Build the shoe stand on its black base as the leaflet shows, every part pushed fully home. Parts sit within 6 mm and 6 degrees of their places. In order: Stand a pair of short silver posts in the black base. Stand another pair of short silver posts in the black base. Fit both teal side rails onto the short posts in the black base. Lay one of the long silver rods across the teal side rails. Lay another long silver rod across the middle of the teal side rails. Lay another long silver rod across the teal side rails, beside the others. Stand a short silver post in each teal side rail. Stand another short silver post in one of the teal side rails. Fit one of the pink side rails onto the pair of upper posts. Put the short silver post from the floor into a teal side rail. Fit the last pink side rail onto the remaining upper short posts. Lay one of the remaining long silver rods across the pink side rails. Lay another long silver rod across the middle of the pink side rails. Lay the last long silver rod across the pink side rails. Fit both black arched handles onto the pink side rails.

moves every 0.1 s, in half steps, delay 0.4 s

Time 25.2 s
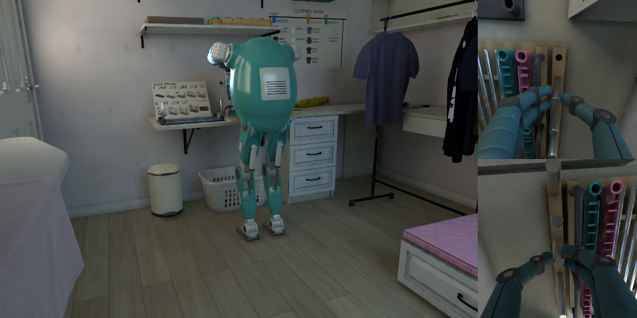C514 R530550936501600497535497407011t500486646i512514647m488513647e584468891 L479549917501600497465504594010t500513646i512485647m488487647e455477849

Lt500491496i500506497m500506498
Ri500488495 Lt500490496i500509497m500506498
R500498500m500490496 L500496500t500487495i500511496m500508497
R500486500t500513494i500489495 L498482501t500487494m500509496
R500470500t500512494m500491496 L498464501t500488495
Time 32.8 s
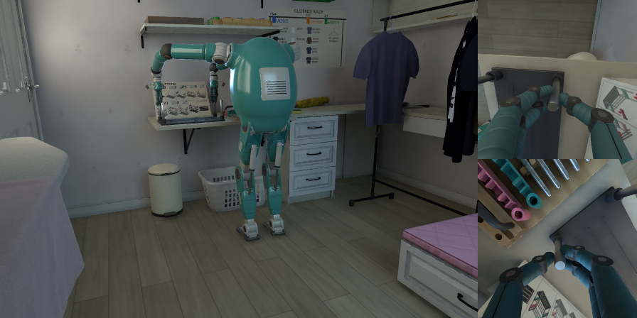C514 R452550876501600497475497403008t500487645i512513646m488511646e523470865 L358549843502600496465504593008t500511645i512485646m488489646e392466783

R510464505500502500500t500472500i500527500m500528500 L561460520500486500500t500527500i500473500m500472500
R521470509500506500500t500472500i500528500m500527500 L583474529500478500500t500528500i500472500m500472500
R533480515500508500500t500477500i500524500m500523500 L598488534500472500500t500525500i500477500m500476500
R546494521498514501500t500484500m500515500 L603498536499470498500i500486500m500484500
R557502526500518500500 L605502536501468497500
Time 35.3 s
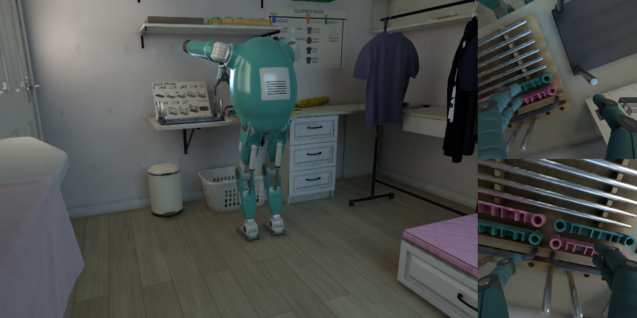C514 R516551905500600499418500443110t500436645i512563647m488563647e579453889 L474536882501600500400501502111t500564646i512436647m488437647e424458834

R549514522500512500500 L563564521500478500500
R539512518500506500500 L541566513500486500500
R526508512499504498500 L519552506
R515504507 L505534502502498499500
R508502504 L501514502
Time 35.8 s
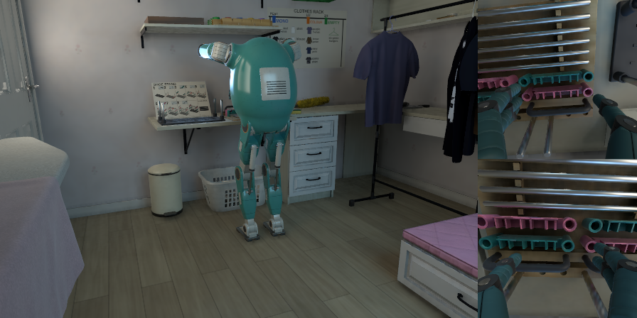C514 R533556913500600500409500459110t500436645i512563647m488563647e590455889 L499547890500600500404500474111t500564646i512436647m488437647e445467847

hold
L500500500500500500500
hold
hold
hold
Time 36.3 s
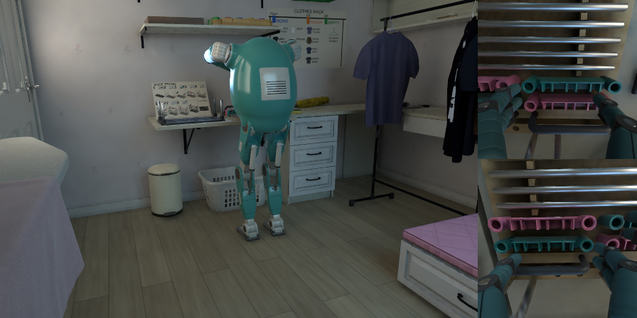C514 R538558915501600499408500461110t500436645i512563647m488563647e593456889 L503557892500600500405500469111t500564646i512436647m488437647e449473848

hold
R485520493501500502500 L513520501
R474538488 L523538504
R482544492 L516542503
R493534498 L505534502
R499526498 L502526499
R502518499 L500518500
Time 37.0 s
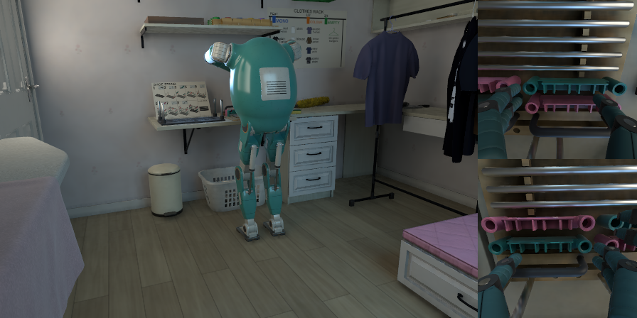C514 R535562914500600500408500461110t500436645i512563647m488563647e590458890 L505561892500600500405500469111t500564646i512436647m488437647e451476848

R501508502503498501500
R500502500 L500502500
R500500500500500500500
hold
hold
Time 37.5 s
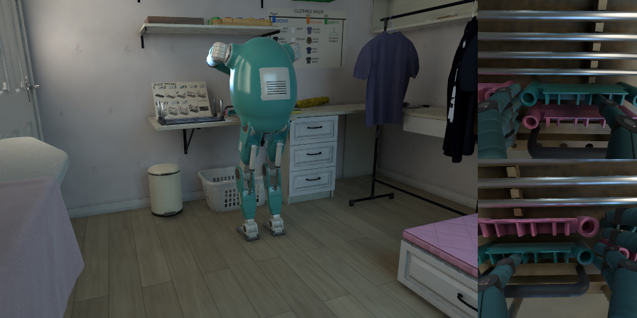C514 R534568914500600500408500460110t500436645i512563647m488563647e588462890 L506567892500600500405500469111t500564646i512436647m488437647e453480849

Rt500504500i500497500m500496500 Lt500496500i500503500m500503500
Rt500509500i500494500m500494500 Lt500490500i500511500m500510500
Rt500508501i500495501m500495501 Lt500495500i500501500m500501500
Rt500517502i500487502m500487502 Lt500490501i500506501m500508501
Rt500528501i500478502m500478502 Lt500478502i500514502m500517502
Rt500530499i500476501m500476501 Lt500470500i500523502m500525502
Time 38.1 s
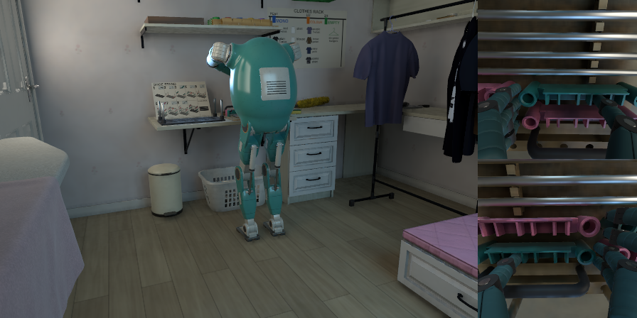C514 R534568914500600500408500460104t500439645i512561647m488560647e588462890 L506567892500600500405500469104t500561646i512440647m488439647e453480849

Rt500531499i500476501m500476501
Rm500476500 Lt500469498i500523500m500526500
R500500500
Ri500475500
hold
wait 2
